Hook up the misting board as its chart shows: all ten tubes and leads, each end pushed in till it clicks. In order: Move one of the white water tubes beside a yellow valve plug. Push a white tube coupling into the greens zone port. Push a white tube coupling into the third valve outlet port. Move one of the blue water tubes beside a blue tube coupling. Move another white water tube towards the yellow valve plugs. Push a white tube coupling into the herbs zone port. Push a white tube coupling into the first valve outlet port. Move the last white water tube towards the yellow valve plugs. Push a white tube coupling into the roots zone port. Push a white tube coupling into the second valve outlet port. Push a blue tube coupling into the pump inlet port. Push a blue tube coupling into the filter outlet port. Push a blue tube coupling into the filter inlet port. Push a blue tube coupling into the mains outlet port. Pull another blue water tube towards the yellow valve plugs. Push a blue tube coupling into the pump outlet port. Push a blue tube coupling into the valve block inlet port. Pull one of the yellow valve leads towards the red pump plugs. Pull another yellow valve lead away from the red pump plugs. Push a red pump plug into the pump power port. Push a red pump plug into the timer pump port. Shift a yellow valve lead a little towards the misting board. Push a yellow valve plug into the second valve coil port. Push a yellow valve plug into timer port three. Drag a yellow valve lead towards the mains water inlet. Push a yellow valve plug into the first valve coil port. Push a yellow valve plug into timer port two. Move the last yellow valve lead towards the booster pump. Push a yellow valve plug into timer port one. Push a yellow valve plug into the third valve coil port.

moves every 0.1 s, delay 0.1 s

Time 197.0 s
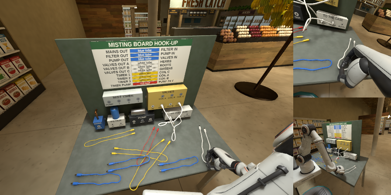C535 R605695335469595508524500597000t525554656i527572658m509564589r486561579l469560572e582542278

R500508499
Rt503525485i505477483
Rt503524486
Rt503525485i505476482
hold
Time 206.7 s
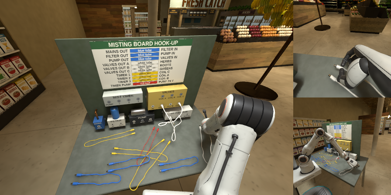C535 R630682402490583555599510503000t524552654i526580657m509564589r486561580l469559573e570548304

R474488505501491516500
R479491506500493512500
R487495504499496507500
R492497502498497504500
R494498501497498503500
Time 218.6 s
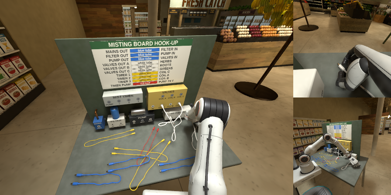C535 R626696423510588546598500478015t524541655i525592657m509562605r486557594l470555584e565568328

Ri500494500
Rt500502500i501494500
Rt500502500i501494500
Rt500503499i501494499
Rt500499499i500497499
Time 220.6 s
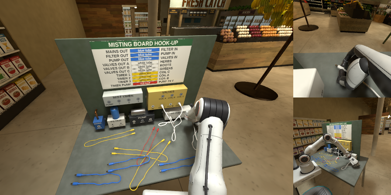C535 R626696423510588546598500478001t524549653i526579656m509563591r486560582l470559574e565568328

R499488499i504480488m500501499r500501498l500500499
R496475492t504521491i504479488m500501498
R490460480499498500500t505521490m500500498l500501498
R485453469499497501500
R481456463498496501500m500500499
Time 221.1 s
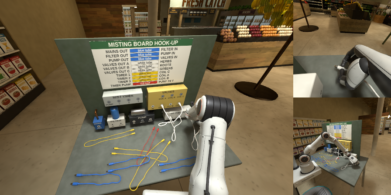C535 R623683417509588546598500480000t523550654i527578656m509564590r486561580l469559573e561555317

R479461461498495501500
R477462461498494502500
R473462461497494502500
R470463463497494502500
R466464467497494502500
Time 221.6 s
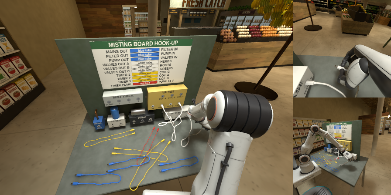C535 R610662397504589544599501489000t523550654i527578656m509564589r486561580l469560572e552537291

R463466471497493503500
R457468479496492503500
R452471487496492503500
R448475500496491503500
R446481512496491503500
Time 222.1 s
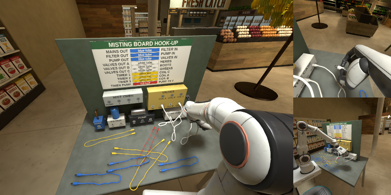C535 R588645385496591541600503501000t523550654i527578656m509564589r486561580l469560572e544531268

R448487523496491503500
R450492531496491503500
R456495535497492503500t506522489r499501499
R464497535498493503500
R474499530499495503500
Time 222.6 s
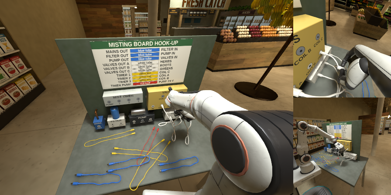C535 R561640399489593534599506515000t523551654i527578656m509564589r486561579l469560572e542533277

R483499525499497502500
R490499517500498501500
hold
Rt506520491i503481489m500500499
Rt506515493i502485491r500501499l500500499
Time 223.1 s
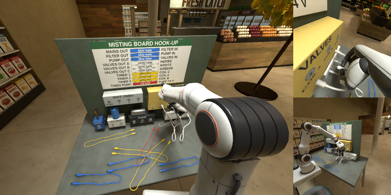C535 R554640408486594532598508519000t523551654i527578656m509564589r485561579l469560572e541535284

Rt506511495i502489494m500501498r500501498l500501499
Rt505509496i501491495r500501499l500500499
R500499502501500499500t504511495i501490494m500501500l501500500
R499498510502500495500i501491495m500499501r500500501
R498498516503500492500t502510496
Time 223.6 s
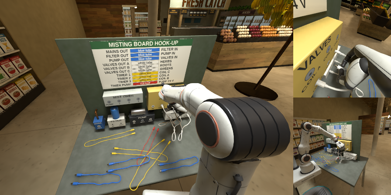C535 R554640409487593533598507519000t526550654i526578656m509565588r486562578l468560571e541535285

R497499515t502512495i502490494l501499501
R498499510t503514494i503488493
R500498507t502512494i502489494
R500499504t502510496i501491495
R499499503
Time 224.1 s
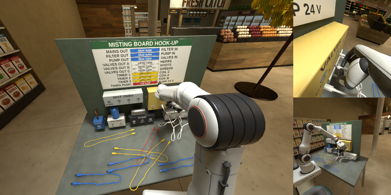C535 R554639416493593535598500519000t526550654i526578657m509564588r486562579l469559572e539537290

R499498504t503511495i502490494
Rt503514494i502487493
Rt503516492i503485491
Rt504519491i504483490
Rt504521489i504481488
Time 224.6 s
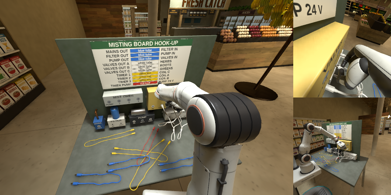C535 R553639416493593535598500519000t525550654i526578657m509564588r486562579l469559572e539537291

Rt504522488i505479487
hold
hold
R500499503
R499499504
R499498504
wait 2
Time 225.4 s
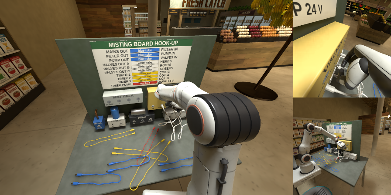C535 R553639417493593535598500519000t525550654i526578657m509564588r486562579l469559572e539537291

hold
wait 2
R500498499
R501498494
R501499493
Rt503518491i504483490r500500499
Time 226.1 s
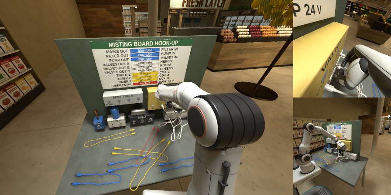C535 R554639415493593536598500519000t526550654i526578657m509564588r486562579l469559572e539536289

Rt502515493i503486492l500501500
Rt502510495i502490494m500501499l500501499
Rt502510496i502491495m500501500
Rl501500500
R501499498m500500501
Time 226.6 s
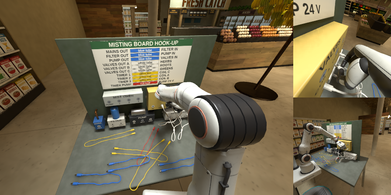C535 R554639415493593535598500519000t526550654i526578657m509565588r486562579l468560571e539536289

hold
hold
R501499499
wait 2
R501498501494501498500
R501498503488502498500
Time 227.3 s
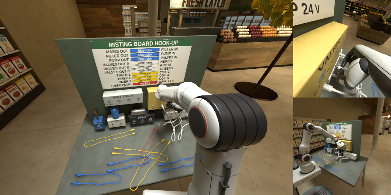C535 R554639415494594532598500518000t526550655i526578657m509565589r486562579l469560571e539537291

R499499504491502499500t501511494i502490494l501499501
R499499504t501513494i502488493r500500501
R499498503
R500499503t501510495i502491495r499500500
Rt501512494i502489494
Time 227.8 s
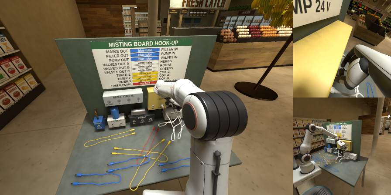C535 R554639416496597525599500516000t525550654i526578657m509565589r486561580l469559572e538539296

Rt502514493i502486492
Rt503517492i503484491
Rt504519490i504482489
Rt504521489i504480487
Rt504522488i503479486
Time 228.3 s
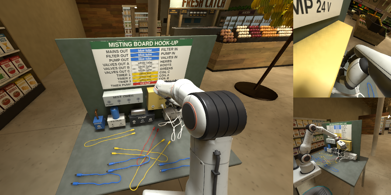C535 R554639417496597525599500517000t525550654i526578657m509565589r485561580l469559572e538539296

hold
R501498500
R501498501
R500499502500500500500
R500499502
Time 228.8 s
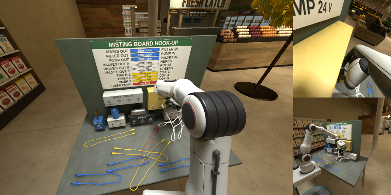C535 R553639417496597525599500517000t524550654i526578657m509565589r485561580l469559572e538539296

hold
hold
R501499501
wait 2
R500498502499502500500
R500498504499503500500
R499499506499503500500
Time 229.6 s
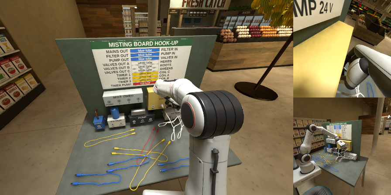C535 R553639418496597524599500515000t524550654i526578657m509565589r485561579l469559572e538540298

R499499507499504500500
R499498508499504500500
R499498509500503500500
R500498509
R500499509t505521489
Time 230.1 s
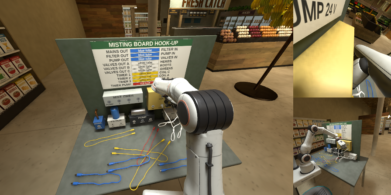C535 R553639420497597523600500509000t522551654i526578657m509565589r485561580l469559572e537542302

hold
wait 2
R501499502
R501499499t504516492i503483490
R501499499t501506498i501494497
Rt499499500i496501500l500500501
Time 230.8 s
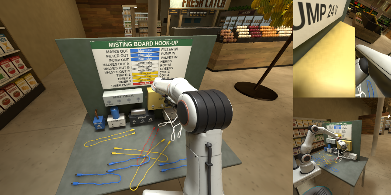C535 R553639420498597523600500509000t523551654i533578658m509565589r485561579l469559572e537542302

R500498501500499500500t499498500i493502500l500500501
Ri498502500l501500500
Rt500497500i499503500l501500500
Rt500494500i499508500m500499503r500499502l501499501
Rt502493500i499509499m500498509r500500505l500500504
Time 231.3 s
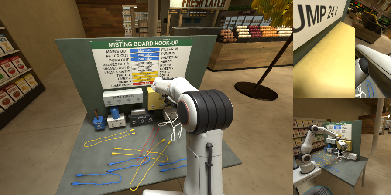C535 R553639420497597523600501510004t521547654i525582658m509565589r485561580l468559572e537542301

Rt502497500m500497511r500499506l500499505
Rt502500500m500499510r500499504l502496506
Rm500500507r501496506l502498506
Rm500500503r501497505l501499505
Ri500499500m500500502r500498505l500501504
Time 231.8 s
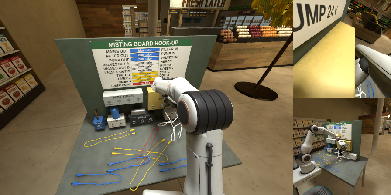C535 R553639420497597523600500510011t524543654i525590657m509562603r486558589l470556581e537542301

Rm500500502l500500502
Rr500500503
R501499498t501497501i500503500
R501498493t500493501i499508500l501500501
R502496487t500493500
